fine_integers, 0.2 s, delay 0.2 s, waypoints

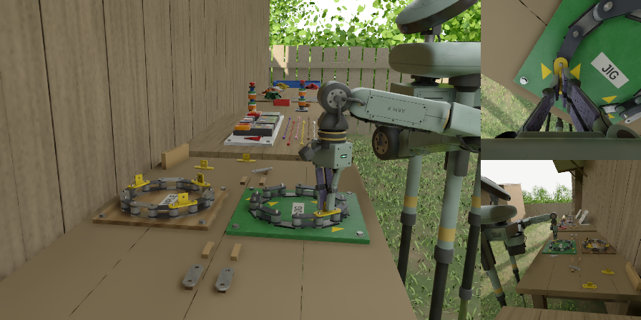R 503 361 66, 1 1 -100, 50 -87 0, 3. Base. Camera 705 1310 412, 0 -97 -25, -100 0 0
50312,36067,6600,-30312,-8085,-106,299,0,0,0

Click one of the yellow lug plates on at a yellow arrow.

50321,36073,6364,-30369,-7946,-11,1899,-7,16,2
